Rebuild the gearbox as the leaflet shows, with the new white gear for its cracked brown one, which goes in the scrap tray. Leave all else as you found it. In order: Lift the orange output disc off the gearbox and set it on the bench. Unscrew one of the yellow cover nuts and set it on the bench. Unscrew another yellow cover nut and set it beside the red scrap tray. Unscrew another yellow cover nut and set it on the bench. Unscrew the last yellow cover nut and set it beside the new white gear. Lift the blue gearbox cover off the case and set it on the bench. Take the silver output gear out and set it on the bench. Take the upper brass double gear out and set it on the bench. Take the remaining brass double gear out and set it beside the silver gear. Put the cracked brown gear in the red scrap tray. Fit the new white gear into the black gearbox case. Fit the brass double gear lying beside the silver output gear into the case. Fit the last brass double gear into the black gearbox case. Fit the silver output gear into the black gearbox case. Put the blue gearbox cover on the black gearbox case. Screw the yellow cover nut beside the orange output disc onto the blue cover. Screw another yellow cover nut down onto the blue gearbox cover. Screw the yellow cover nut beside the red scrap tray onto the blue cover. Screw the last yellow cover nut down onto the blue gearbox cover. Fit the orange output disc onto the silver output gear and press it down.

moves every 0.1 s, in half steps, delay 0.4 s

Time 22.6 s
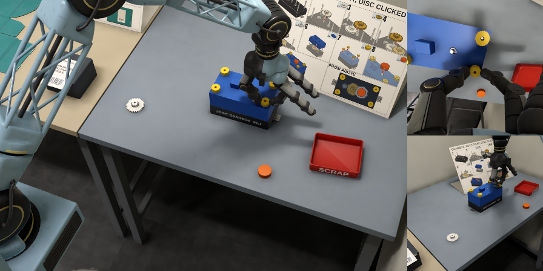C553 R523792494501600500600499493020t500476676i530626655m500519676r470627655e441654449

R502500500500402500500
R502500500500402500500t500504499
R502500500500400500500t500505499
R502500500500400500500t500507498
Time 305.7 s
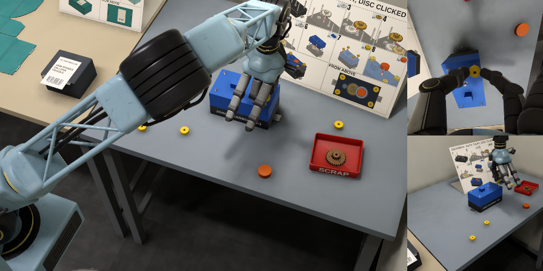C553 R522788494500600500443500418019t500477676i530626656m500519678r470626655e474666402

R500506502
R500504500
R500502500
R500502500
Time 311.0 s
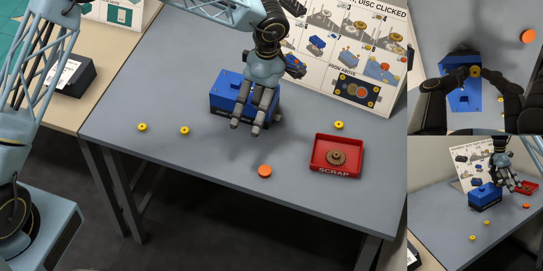C553 R522792494500600500438500421019t500477676i530626656m500520677r470626655e428661469

hold
hold
R498500500500514500500t500506498m500492497
R498498500500526500500t500501500m500499500
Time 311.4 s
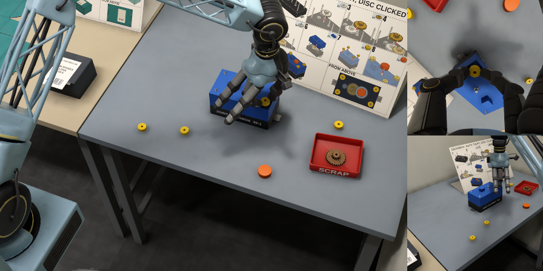C553 R522792494500600500410500457019t500477676i530626656m500519677r470626655e425664473

R498498500500524500500t500499500m500501500e487514520
R500498500500510500500
R500500500500470500500t500499500m500501500
R500500498500428500500m500501500e513486480
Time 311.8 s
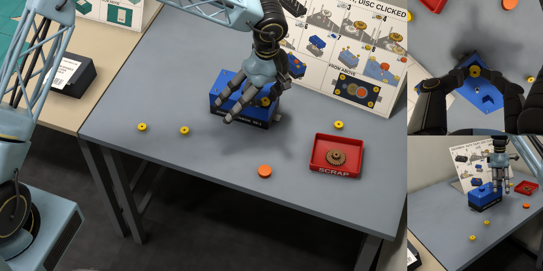C553 R522792494500600500408500461019t500477676i530626656m500520677r470626655e425664474

R500498498500408500500t500496500m500504500
R500500500500406500500t500495499i500499501m500506500r500499501
R500498500500406500500m500505500
R500500498500406500500
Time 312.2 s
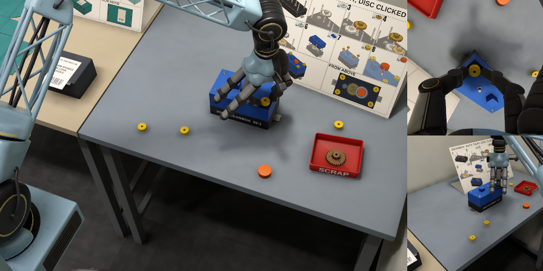C553 R522792494500600500410500456023t500475676i530626656m500521678r470626655e424664474

R500498500500404500500t500499500r500499501
R502498499500404500500
R502500500500404500500t500501500
R500500500500404500500
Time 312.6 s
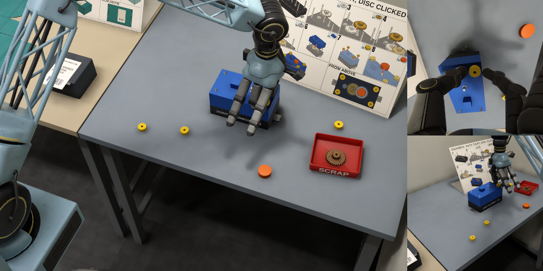C553 R522792494500600500461500408033t500471676i530625656m500526678r470626656e429660467

R500500500500404500500
R500498500502404500500
R502498500502404500500
R500500500500402500500
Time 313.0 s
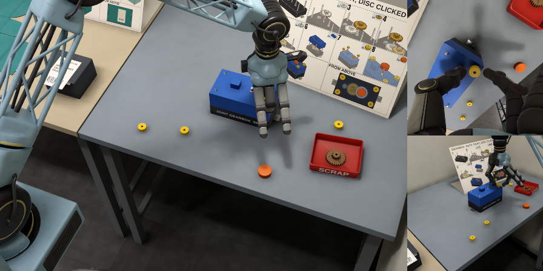C553 R522792494500600500531500405033t500470676i530625657m500527678r470625657e434656460

R500500500500402500500
R500500500500404502500
R500498500500404502500
R500500502500404500500
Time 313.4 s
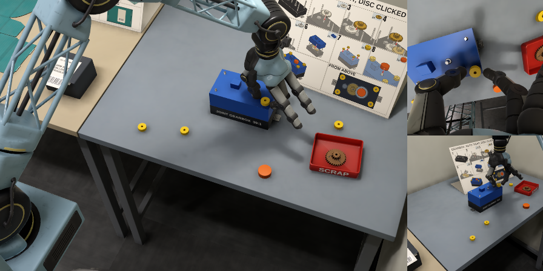C553 R523792494500600500587500450033t500471676i530625657m500527678r470625657e439654452

R500500500500404500500
R500500500500404500500
R500500500500404500500
R498500500500404500500
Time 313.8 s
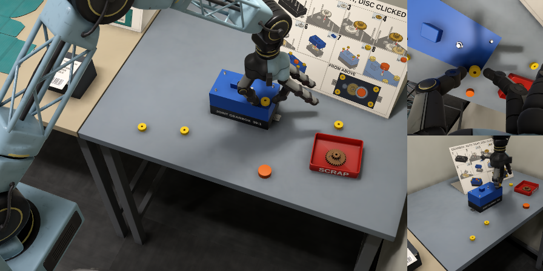C553 R523792494500600500599500512033t500471676i530625657m500527678r470625657e443653447

R498500500500404502500
R500500500500404502500
R500500500500404502500
R498498500502404500500e530506458
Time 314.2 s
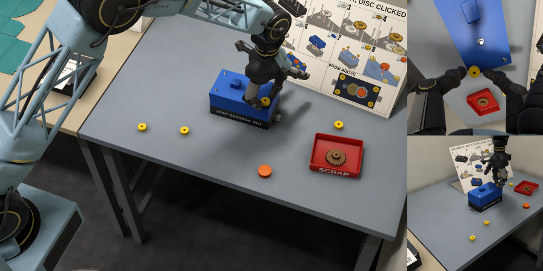C553 R522792494501600500560500580033t500471676i530625657m500527678r470625657e449653438

R500500500502404500500
R500500498500404500500
R498502500500402500500
R498500500500402500500
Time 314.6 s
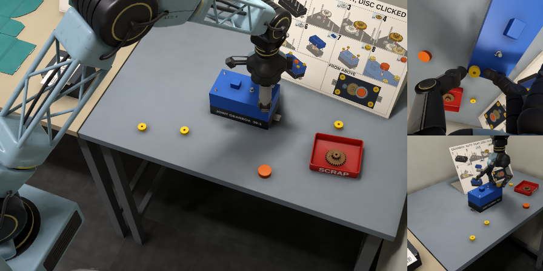C553 R522792495500600499491501600033t500471676i530625657m500527678r470625657e455654430

R500500498500404502500
R500500500500404502500
R500500500500404500500
R500500498500406500500
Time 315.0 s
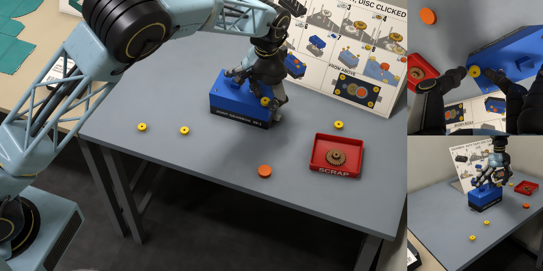C553 R522792494500600500427500568033t500471676i530625657m500527678r470625657e460656422

R500500498500412500500
R500502500500418500500e532526458
R498502500500418500500
R500500498500414502500
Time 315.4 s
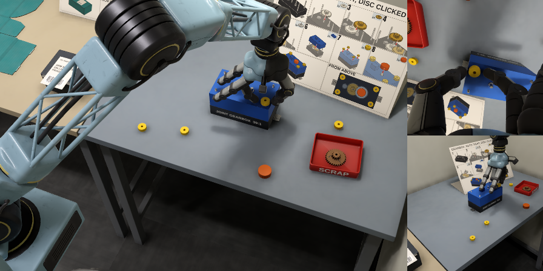C553 R522792494500600500401500512033t500471676i530625657m500527678r470625657e464658417

R500500500500412502500
R500500500502438500500
hold
hold
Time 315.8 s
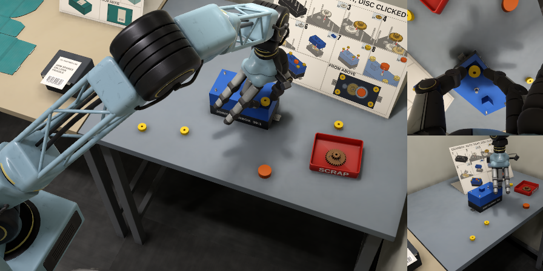C553 R522792494500600500418500443033t500471676i530625657m500527678r470625657e472664407

hold
Rt500504500i500502498m500496500r500502498
Rt500506501m500493498
Ri500502498m500493498
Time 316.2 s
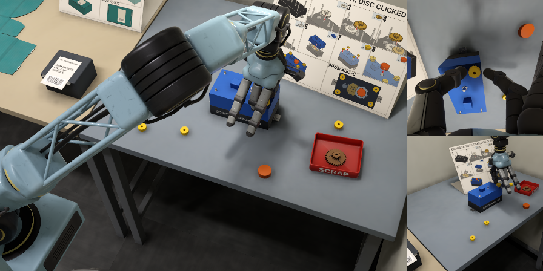C553 R522792494500600500444500417033t500471676i530625657m500527678r470625657e474666405

Rt500506500i500502498m500493498
Rt500507500m500493498
Rt500508499m500493498
Rt500509498i500502498
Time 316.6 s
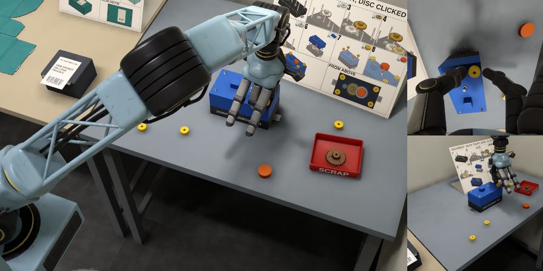C553 R522792494500600500443500418025t500474676i530626656m500523677r470626656e474666405

Rt500511497
Rt500512496
Rt500512495i500502498m500493497
Rt500512495
hold
R499500498498506500500
R499500498498538500500
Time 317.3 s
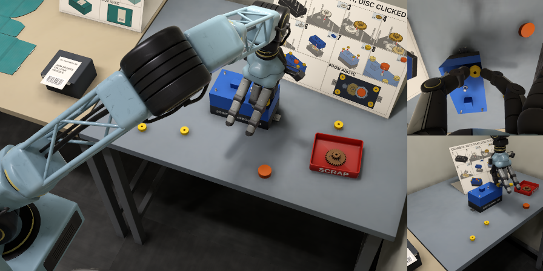C553 R522792494500600501443501418019t500478676i530627655m500521676r470627655e474666405

R496500499500574500500
R496500499500592500500
R496500499500596500500e479480528
R496500499500596500500
R496500501500596500500
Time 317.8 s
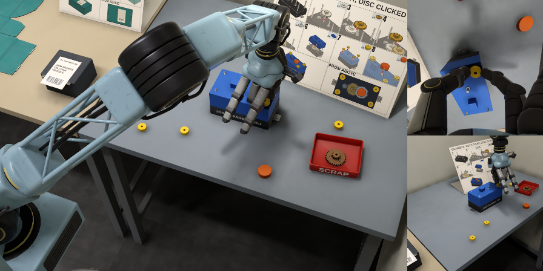C553 R522792494500600500423500436019t500479676i530628654m500521676r470627655e472664408

R496498501500596500500
R496498501500596500500
R496498501500596500500
R497498503500596500500
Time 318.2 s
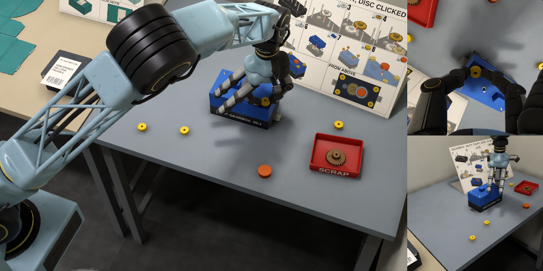C553 R522792494500600500400500501019t500479676i530628654m500521676r470627655e467660414

R497500503500598500500
R497498503500600500500
R497498503500600500500
R497498505500600500500
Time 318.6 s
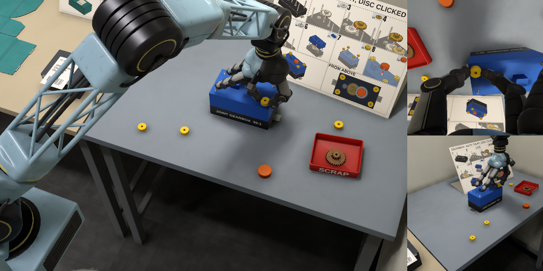C553 R523792494500600500425500566019t500479676i530628654m500521676r470627655e461656421

R499498506500600500500
R499498506500600498500
R499498504500600498500
R501498504500600500500
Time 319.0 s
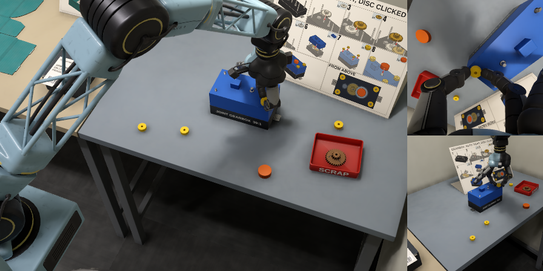C553 R522792494500600500490500599019t500479676i530628654m500521676r470627655e456654429

R501498504500600500500
R501498504500600498500
R501498504500600498500e476500531
R501498502500600500500
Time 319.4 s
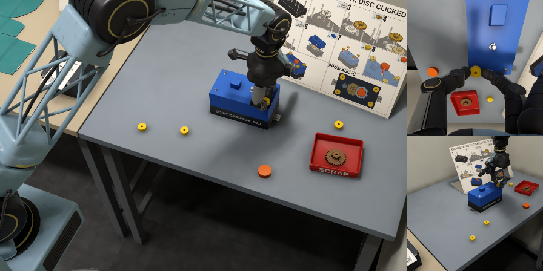C553 R522792494500600500560500580019t500479676i530628654m500521676r470627655e450653437

R501498502500600500500
R501498502500600498500
R501498502500600498500
R502498500500600500500
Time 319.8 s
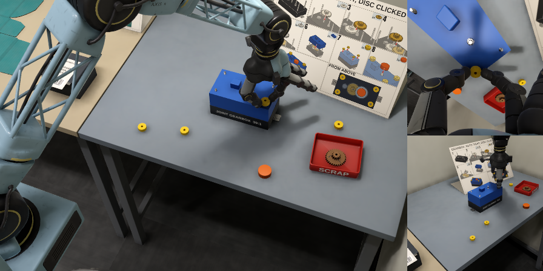C553 R522792494499600500598500519019t500479676i530628654m500521676r470627655e445653444

R502498500500600500500
R502498500498600500500
R500498500498598500500
R500498500500598500500
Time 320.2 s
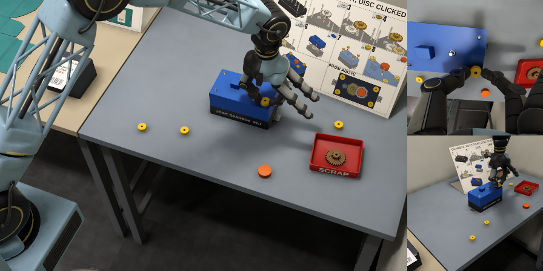C553 R522792494500600500585500448019t500479676i530628654m500522676r470627655e439654452

R499498498500598500500
R499498498498596500500
R498498500498594500500
R498498500500594500500
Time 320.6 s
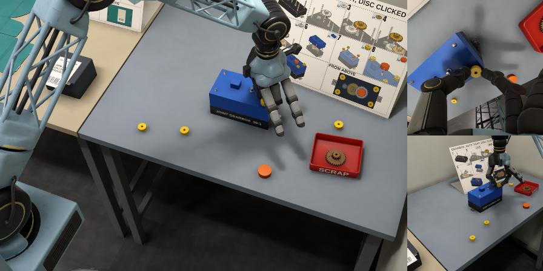C553 R522792494500600500528500404019t500479676i530628654m500522676r470627655e434657460

R497498497500594500500
R496498499498594500500
R496498499498594500500
R496500501500574500500
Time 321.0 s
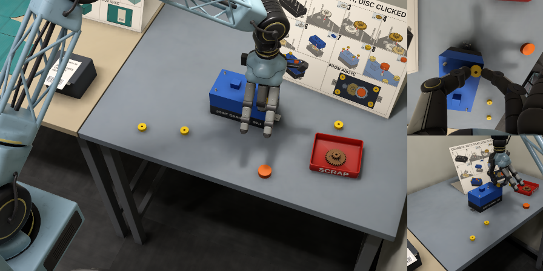C553 R522792494500600500458500409019t500479676i530628654m500522676r470627655e429660467

R496498501500536500500
hold
hold
R494498501500512500500t500501500m500494498
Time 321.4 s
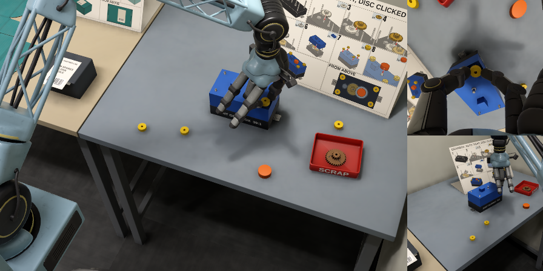C553 R523792494500600500411500454019t500479676i530628654m500522676r470627655e424665474

R494500501500524500500t500501500m500498499
R496500501500522500500t500500499i500501500m500501500
Rt500501499e494506509
R498500500500470502500t500501499m500502500
